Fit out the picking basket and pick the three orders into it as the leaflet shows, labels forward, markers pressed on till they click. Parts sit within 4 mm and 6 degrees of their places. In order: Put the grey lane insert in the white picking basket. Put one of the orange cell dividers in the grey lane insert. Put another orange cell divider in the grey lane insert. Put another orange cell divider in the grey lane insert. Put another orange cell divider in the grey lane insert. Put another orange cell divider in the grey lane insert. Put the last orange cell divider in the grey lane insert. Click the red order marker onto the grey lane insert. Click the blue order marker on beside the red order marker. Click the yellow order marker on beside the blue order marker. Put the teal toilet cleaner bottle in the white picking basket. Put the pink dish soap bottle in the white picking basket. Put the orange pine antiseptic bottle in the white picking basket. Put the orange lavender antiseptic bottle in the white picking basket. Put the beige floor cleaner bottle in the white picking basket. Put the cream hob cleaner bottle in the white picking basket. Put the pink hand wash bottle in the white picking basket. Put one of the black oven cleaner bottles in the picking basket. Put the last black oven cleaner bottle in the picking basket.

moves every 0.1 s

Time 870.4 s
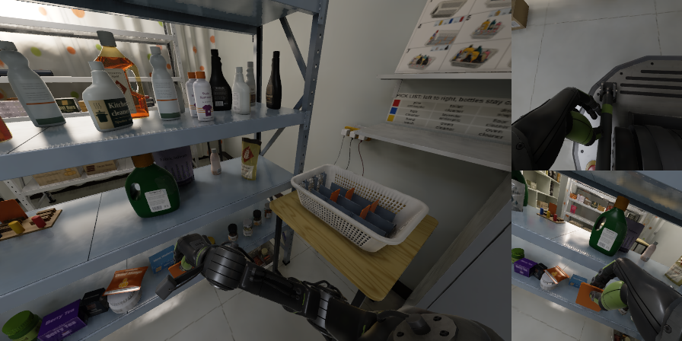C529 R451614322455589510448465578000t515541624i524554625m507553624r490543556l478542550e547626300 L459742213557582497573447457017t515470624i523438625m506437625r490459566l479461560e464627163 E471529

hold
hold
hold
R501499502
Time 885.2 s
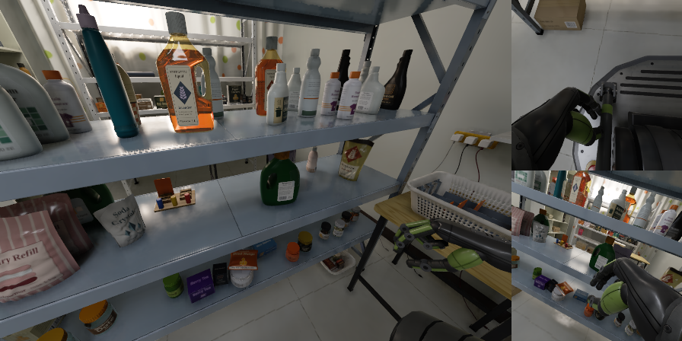C529 R581581305447583521456453577017t515531624i523562625m506563625r490540566l479539559e607615241 L458741213557582497573448457017t515470624i523438625m506437625r490459566l479461560e466627164 E471529

B528567520
B528568521
B528568521
B527568520
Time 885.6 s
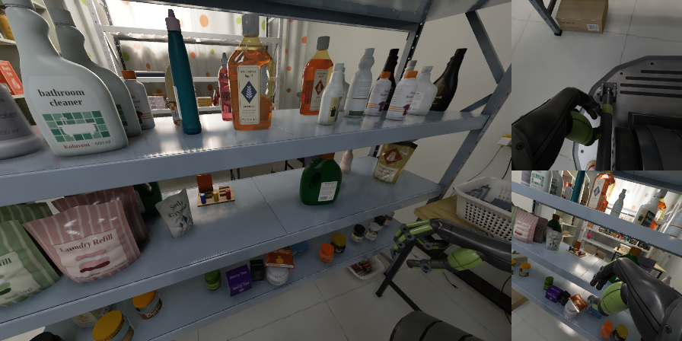C529 R581581305447582520457453577017t515531624i523562625m506563625r490540566l479539559e607615241 L458741213557582497573448457017t515470624i523438625m506437625r490459566l479461560e466627164 E471529

B527568520
B527566520
B527566520
B526563519
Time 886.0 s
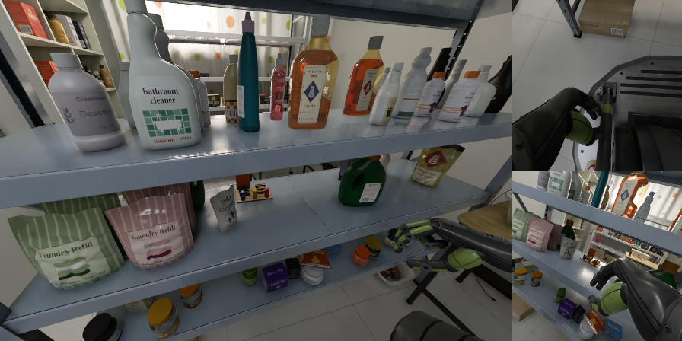C529 R581581305447583520457453577017t515531624i523562625m506563625r490540566l479539559e607615241 L459741213557582497573447457017t515470624i523438625m506437625r490459566l479461560e466627164 E471529

B525562518
B525560517
B524558517
B523555517
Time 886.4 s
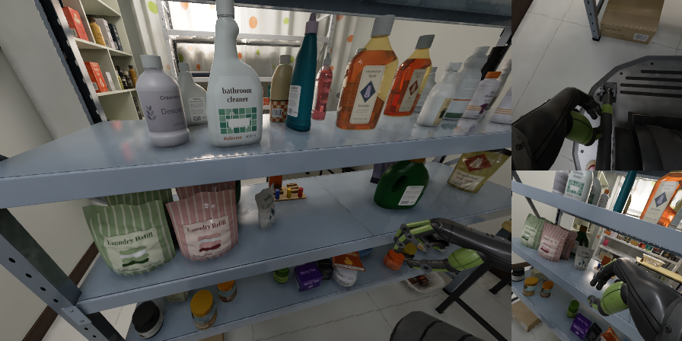C529 R581581305447583521456453577017t515531624i523562625m506563625r490540566l479539559e606615241 L459741213557582497573447457017t515470624i523438625m506437625r490459566l479461560e466627164 E471529

B521552516
B520549515
B519546514
B518542512
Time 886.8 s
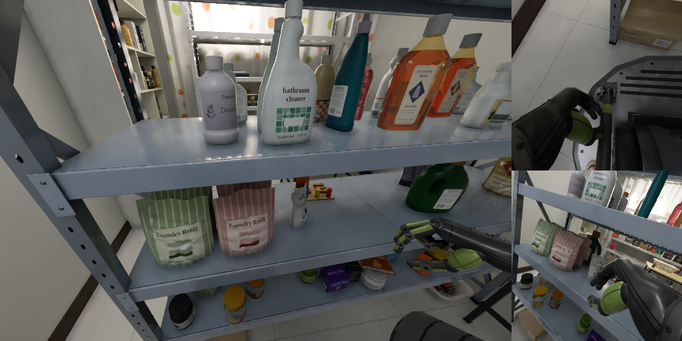C529 R581581305447583521456453577017t515531624i523562625m506563625r490540566l479539559e606615241 L459741213557582497573447457017t515470624i523438625m506437625r490459566l479461560e465627164 E471529

B516538511
B515535510
B513531509
B511527508
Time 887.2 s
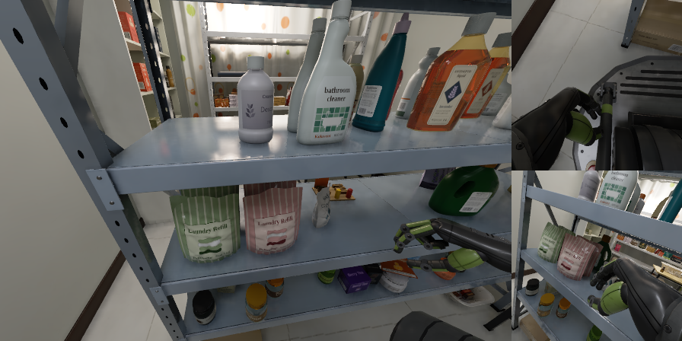C529 R581581305448583521456453577017t515531624i523562625m506563625r490540566l479539559e605615241 L459741213557582497573447457017t515470624i523438625m506437625r490459566l479461560e465627164 E471529

B509523507
B508518506
B506513504
B503508502
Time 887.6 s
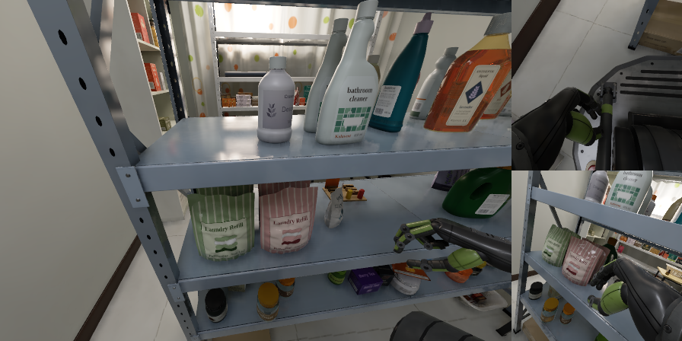C529 R581581305448583521456453577017t515531624i523562625m506563625r490540566l479539559e604615242 L459741213557582497573447457017t515470624i523438625m506437625r490459566l479461560e464627164 E471529

B501504501
hold
hold
hold
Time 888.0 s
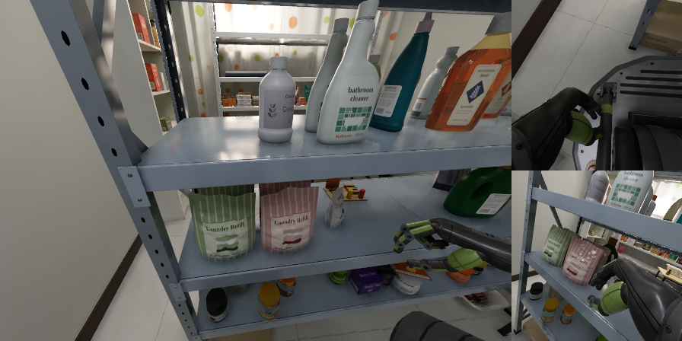C529 R581581305447582521457453577017t515531624i523562625m506563625r490540566l479539559e602615242 L458741213557582497573448457017t515470624i523438625m506437625r490459566l479461560e463627164 E471529

hold
hold
R509501507500505500500t500502500i500498500m500499500
R521504513501511500500t500503500
R529506518502515501500t501509498i500496499m500497499r500501498l500501498
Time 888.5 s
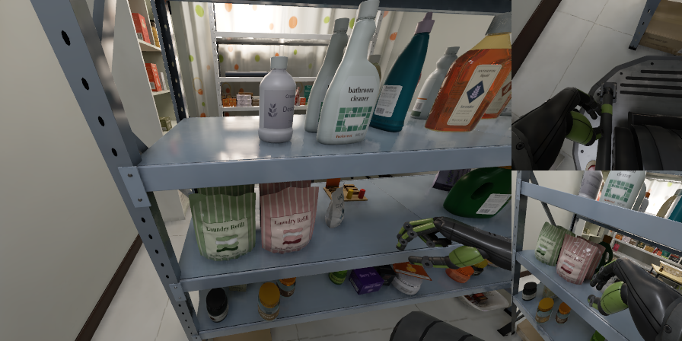C529 R586582309449582525463452580014t515532624i523561625m506562625r490540566l479539559e602616241 L458741213557582497573448457017t515470624i523438625m506437625r490459566l479461560e463627164 E471529

R533507521502518501500t500503499i500498499m500499500r499500500l500501500
R535507525502519500500t501508498i500495499m500496499r500500499l500500499
R534507528502518500500t500498500i500501500m500501500r500500501l500500501
R529507534502517500500t500505498i500498499m500498499r500500499l500500499
